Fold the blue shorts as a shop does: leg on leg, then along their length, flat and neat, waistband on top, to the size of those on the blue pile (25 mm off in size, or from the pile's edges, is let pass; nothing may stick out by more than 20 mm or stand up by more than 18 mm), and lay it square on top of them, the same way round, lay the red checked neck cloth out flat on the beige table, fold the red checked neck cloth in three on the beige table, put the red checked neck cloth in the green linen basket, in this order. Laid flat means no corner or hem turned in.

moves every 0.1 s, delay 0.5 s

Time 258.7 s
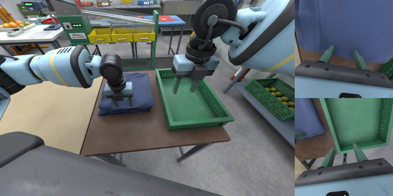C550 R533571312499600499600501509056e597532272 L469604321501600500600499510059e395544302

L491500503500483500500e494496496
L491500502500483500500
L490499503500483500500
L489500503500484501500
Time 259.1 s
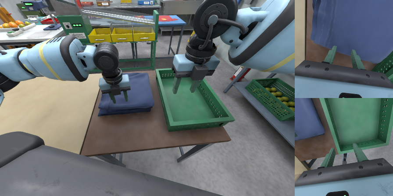C550 R533571312499600499600501509056e597531272 L466597322499600499596501530046e392541300

L490500503500484501500
L490500502500483500500
L490500503500483500500
L490500503501484500500
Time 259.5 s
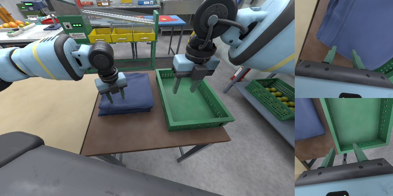C550 R533571312499600499600501509056e597531272 L462596323500600499585501552046e389541298

L490500503501483500500
L490500503500483500500
L491500503500484500500
L491500503500484500500e495498496
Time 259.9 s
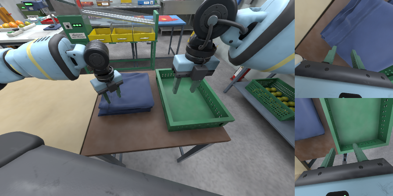C550 R533571312499600499600501509056e597531272 L457596324500600499570501572046e386541296

L491500503500484501500e495496496
L491499503500484501500
L491500503500483500500
L491501503500483500500
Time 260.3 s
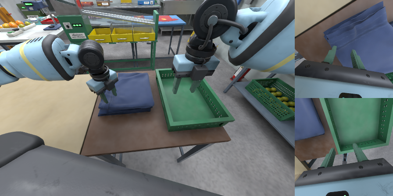C550 R533571312499600499600501509056e597531272 L453596326500600499550501587046e383542294

L492500504500483500500
L493500504500484500500
L493500504500484500500
L493503503501485501500
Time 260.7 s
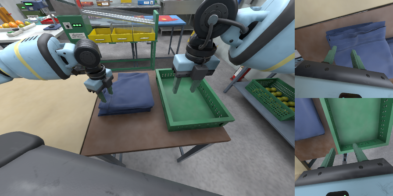C550 R533571312499600499600501509056e597532272 L449596327499600499527501596046e381541292

L494517503500491501500
L496530503500497500500e500508500
L498523502
L499508501
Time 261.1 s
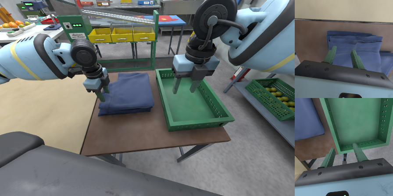C550 R533571312499600499600501509056e597532272 L446596328500600499502501600046e379541291

hold
hold
hold
L500504500
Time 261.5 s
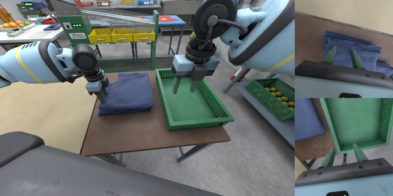C550 R533571312499600499600501509056e597532272 L443605330499600499491501600046e379544291

L500506500
L499506500
L499507500
hold
hold
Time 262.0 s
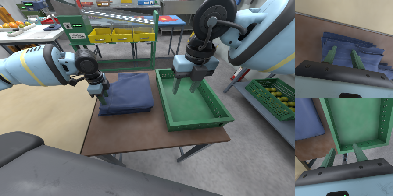C550 R533571312499600499600501509056e597532272 L443605330500600499491501600046e378544291

L499508500
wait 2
L497491501
L494475501
L493465501500501500500
L493465500
L496478500
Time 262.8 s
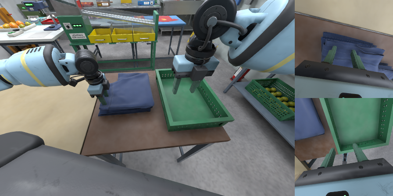C550 R533571312499600499600501509056e597532272 L443606330500600500491500600046e378545291

L499492501
hold
hold
L492486504
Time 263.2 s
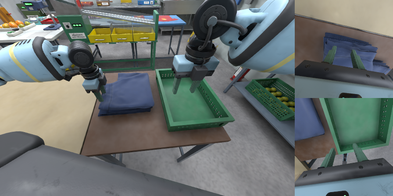C550 R533571312499600499600501509056e597532272 L441595330500600499492501600046e377541289

L483472509
L480465511
L480466510501499500500
L480465511e497488495
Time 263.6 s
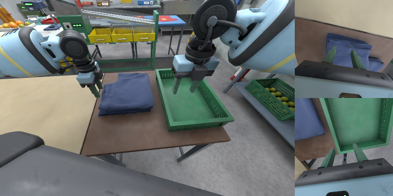C550 R533571312499600499600501509056e597532272 L440591330500600499492501600046e377540289

L481468510e499486496
L488480506e500491498
Le500500500
hold
